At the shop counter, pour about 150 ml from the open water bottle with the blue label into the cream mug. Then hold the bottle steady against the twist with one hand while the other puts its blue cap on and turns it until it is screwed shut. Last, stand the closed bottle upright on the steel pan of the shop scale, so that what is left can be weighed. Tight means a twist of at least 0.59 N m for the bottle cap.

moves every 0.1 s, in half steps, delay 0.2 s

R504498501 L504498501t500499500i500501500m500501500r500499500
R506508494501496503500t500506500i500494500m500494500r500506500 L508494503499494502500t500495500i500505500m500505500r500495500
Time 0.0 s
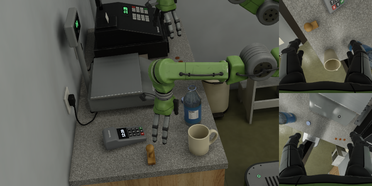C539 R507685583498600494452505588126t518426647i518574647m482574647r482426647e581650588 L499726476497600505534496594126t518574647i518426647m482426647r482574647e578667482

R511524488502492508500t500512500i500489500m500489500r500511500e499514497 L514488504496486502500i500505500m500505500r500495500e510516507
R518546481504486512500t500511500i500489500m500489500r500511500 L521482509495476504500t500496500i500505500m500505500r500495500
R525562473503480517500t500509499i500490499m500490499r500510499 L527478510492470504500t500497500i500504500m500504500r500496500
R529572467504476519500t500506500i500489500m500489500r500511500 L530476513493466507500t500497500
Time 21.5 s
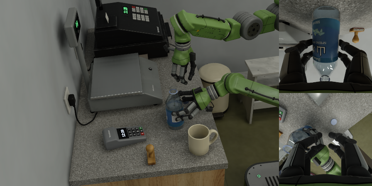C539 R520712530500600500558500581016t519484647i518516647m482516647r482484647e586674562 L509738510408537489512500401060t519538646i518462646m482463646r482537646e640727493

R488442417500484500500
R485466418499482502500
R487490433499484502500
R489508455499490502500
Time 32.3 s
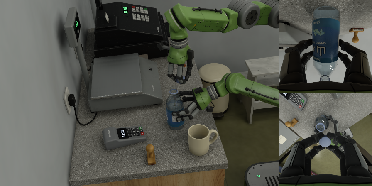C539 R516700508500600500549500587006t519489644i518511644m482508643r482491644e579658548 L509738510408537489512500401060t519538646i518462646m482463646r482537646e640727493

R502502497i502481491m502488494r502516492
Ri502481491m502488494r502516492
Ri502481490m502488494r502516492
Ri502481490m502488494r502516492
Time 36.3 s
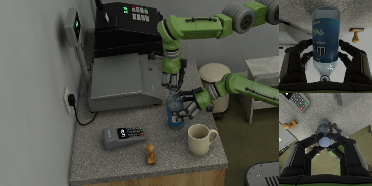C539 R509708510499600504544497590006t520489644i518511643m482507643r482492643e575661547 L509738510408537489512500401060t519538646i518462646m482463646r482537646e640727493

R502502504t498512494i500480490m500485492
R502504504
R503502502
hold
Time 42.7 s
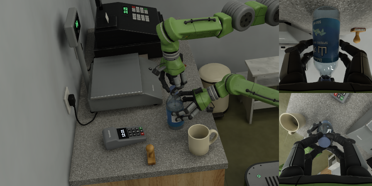C539 R509711510500600500431500572022t520479645i518516645m482515645r482490643e575659549 L509738510407537491510501401060t519539647i518464645m482465645r482538646e640727493

R505496503t499492500i500510500m500510500r500486500 L502498501
R505480503497500505500t499500500i500502500m500502500r500498500
R504464508494500508500t499503500r500504500
R501460534494506513500
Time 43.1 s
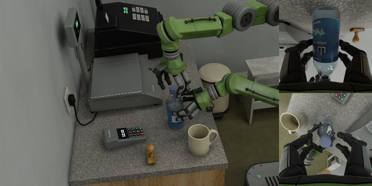C539 R509709510499600499430500572063t519460646i518539646m482539647r482458647e576659549 L509738510408536489511500401059t518539646i518463646m482464646r482537646e640727493

R497464565496510514500e518530541 Le497498501
R497478594497514515500
R494490607498516513500r500501500
R494498611499518512500
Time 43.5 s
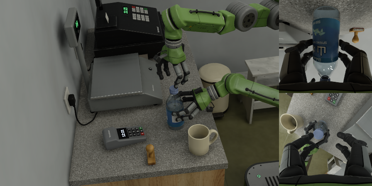C539 R508702520489599496435496576061t518461646i518539646m482538647r482461647e580665557 L509738510408536489512500401059t518539646i518463646m482464646r482537646e640727493

R492498613499518512500 L502494501
R494496611499516512500e515538553 L499476504e496498502
R493496608499516512500 L494454508
R493496608499518512500 L480428520
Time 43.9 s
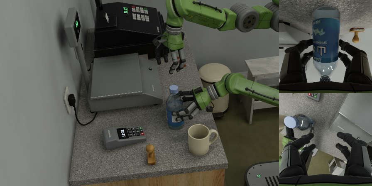C539 R505702543480598496445492583061t518461646i518539646m482538647r482462647e585673568 L509737510408537489512500401059t518539646i518463646m482464646r482537646e640727493

R493498608498518513500 L465418532500502500500
R494498611498516513500 L452414543500504500500
R494498611499516512500 L445420550500504500500
R493496608499518512500e506526542 L438424557e450478522
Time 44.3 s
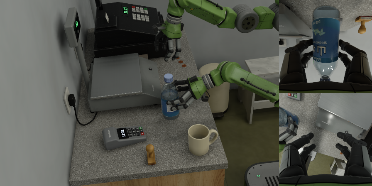C539 R503702565470595498456489589061t518461646i518539646m482538647r482462647e588679579 L502723516408537490510500401059t518539646i518463646m482464646r482537646e629724497

R492498605499518512500 L437430559500504500500e416458540
R493498601499516512500e499514523 L431436560e414456543
R496496593499514512500 L429440563500502500500
R497494573501512510500 L428450565502504501500
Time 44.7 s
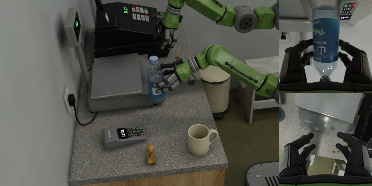C539 R500701587463593501468487594061t518461646i518539646m482538647r482462647e590683588 L488709528407537492508500400059t518539646i518463646m482464646r482537646e612716505

R501496553500510507500 L427456567
R502498526 L427466567502504501500
R503498507501502503500 L425480566499504502500
R502496497 L429502561499506502500
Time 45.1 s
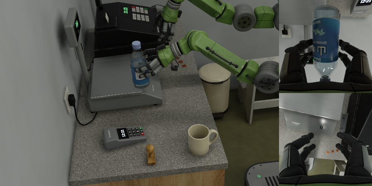C539 R499701600458591503475486596061t518461646i518539646m482538647r482462647e591685592 L472701542407537494507500400059t518539646i518463646m482464646r482537646e597704514

L439524553
L462540535500504500500
L486542517502504501500
L501530503
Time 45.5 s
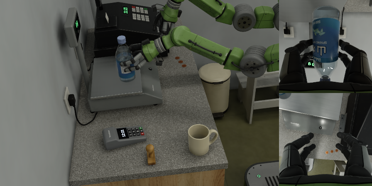C539 R499701600458591503476485596061t518461646i518539646m482538647r482462647e591685592 L459704553407536496504499400059t518539646i518463646m482464646r482537646e587692521

hold
hold
hold
hold
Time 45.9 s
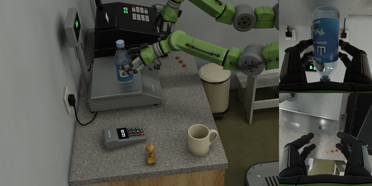C539 R499701599458591503476485596061t518461646i518539646m482538647r482462647e591685592 L458708553407536497503500400059t518539646i518463646m482464646r482537646e586692521

hold
R503498495
L503494495
hold
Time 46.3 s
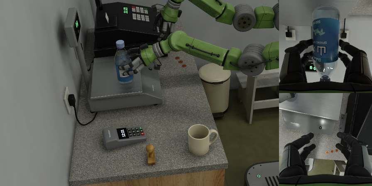C539 R499701599458591503476485596061t518461646i518539646m482538647r482462647e591685592 L458708553407536497503500400059t518539646i518463646m482464646r482537646e586692521

L506494494500500500500
hold
L504496498
L504500498
